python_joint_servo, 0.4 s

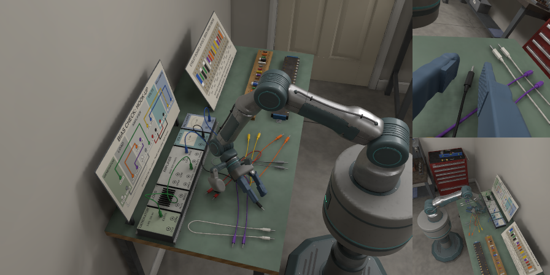R joints 0 66 91 33 85 4, 424 134 42, -73 55 -40, 54 83 15, 32. Torso joints 267. Base. Camera 252 995 1328, 26 -63 -73, -94 -33 -5
arm.servo_j([0.004, 1.151, 1.583, 0.582, 1.487, 0.073])
arm.gripper.move(0.032)
torso.move(0.267)
base.move(0.000, 0.000, 0.000)

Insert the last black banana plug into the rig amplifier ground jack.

arm.servo_j([0.014, 1.156, 1.597, 0.598, 1.468, 0.068])
arm.gripper.move(0.019)
